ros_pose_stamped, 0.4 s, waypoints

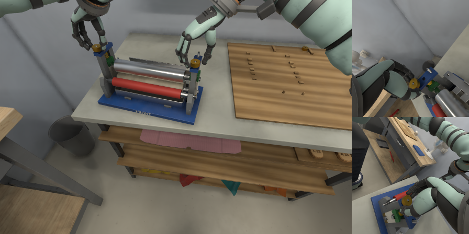R 590 -49 176, -1 -1 -100, -20 98 -1, 31, tips 12 17 105, 18 61 105, 3 61 105. L 666 222 177, 3 2 -100, -31 -95 -3, 30, tips 13 -18 104, 17 -61 105, 3 -61 105. Base. Head 0 34. Camera 233 0 402, 62 0 -78, 0 -100 0
right_pose: {position: {x: 0.5896, y: -0.0493, z: 0.1760}, orientation: {x: 0.102, y: -0.995, z: 0.006, w: 0.006}}
right_gripper: {position: 0.0312}
right_thumb: {thumb_x: 0.0121, thumb_y: 0.0171, thumb_z: 0.1047}
right_index: {index_x: 0.0178, index_y: 0.0606, index_z: 0.1054}
right_middle: {middle_x: 0.0032, middle_y: 0.0613, middle_z: 0.1055}
left_pose: {position: {x: 0.6660, y: 0.2220, z: 0.1769}, orientation: {x: -0.988, y: 0.155, z: -0.014, w: 0.011}}
left_gripper: {position: 0.0301}
left_thumb: {thumb_x: 0.0129, thumb_y: -0.0184, thumb_z: 0.1042}
left_index: {index_x: 0.0174, index_y: -0.0607, index_z: 0.1054}
left_middle: {middle_x: 0.0030, middle_y: -0.0615, middle_z: 0.1054}
base: {forward: 0.0000, left: 0.0000, turn_left: 0.000}
head: {pan: 0.000, tilt: 0.601}

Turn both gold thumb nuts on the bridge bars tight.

right_pose: {position: {x: 0.5897, y: -0.0498, z: 0.1758}, orientation: {x: 0.052, y: -0.999, z: 0.006, w: 0.008}}
right_gripper: {position: 0.0054}
right_thumb: {thumb_x: 0.0126, thumb_y: 0.0264, thumb_z: 0.1047}
right_index: {index_x: 0.0178, index_y: 0.0534, index_z: 0.1054}
right_middle: {middle_x: 0.0032, middle_y: 0.0525, middle_z: 0.1056}
left_pose: {position: {x: 0.6667, y: 0.2212, z: 0.1763}, orientation: {x: -0.979, y: 0.203, z: -0.013, w: 0.011}}
left_gripper: {position: 0.0148}
left_thumb: {thumb_x: 0.0129, thumb_y: -0.0243, thumb_z: 0.1042}
left_index: {index_x: 0.0174, index_y: -0.0525, index_z: 0.1055}
left_middle: {middle_x: 0.0030, middle_y: -0.0525, middle_z: 0.1054}
base: {forward: 0.0001, left: 0.0000, turn_left: 0.000}
